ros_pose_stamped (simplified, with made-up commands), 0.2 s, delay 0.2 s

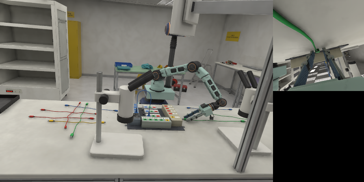R 461 167 21, 1 -87 -49, 100 1 0, 36. Base. Camera 1641 -389 606, -95 11 -31, 9 99 8
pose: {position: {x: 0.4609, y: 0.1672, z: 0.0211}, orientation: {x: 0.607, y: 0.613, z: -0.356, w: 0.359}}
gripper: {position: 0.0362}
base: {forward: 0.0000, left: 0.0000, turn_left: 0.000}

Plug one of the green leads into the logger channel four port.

pose: {position: {x: 0.4604, y: 0.1671, z: 0.0190}, orientation: {x: 0.607, y: 0.615, z: -0.356, w: 0.356}}
gripper: {position: 0.0000}
base: {forward: -0.0001, left: 0.0000, turn_left: 0.000}
